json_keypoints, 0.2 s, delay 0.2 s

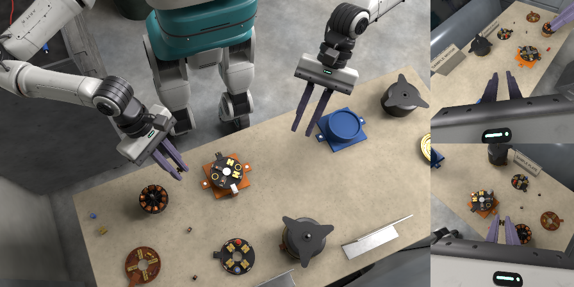R 479 -198 973, 42 32 -85, 60 -80 0, 16. L 474 114 1009, 49 -41 -76, -64 -77 0, 24. Base. Camera 747 -206 1788, -35 13 -93, 30 95 1
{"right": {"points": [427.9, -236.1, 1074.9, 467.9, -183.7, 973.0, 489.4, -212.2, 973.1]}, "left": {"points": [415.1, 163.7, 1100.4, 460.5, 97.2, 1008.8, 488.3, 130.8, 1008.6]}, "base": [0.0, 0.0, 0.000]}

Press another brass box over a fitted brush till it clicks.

{"right": {"points": [438.3, -155.8, 1054.8, 472.6, -101.3, 953.1, 487.7, -114.4, 953.1]}, "left": {"points": [415.5, 205.7, 1093.2, 460.7, 139.4, 1001.4, 488.5, 172.9, 1001.2]}, "base": [0.2, 0.0, 0.000]}
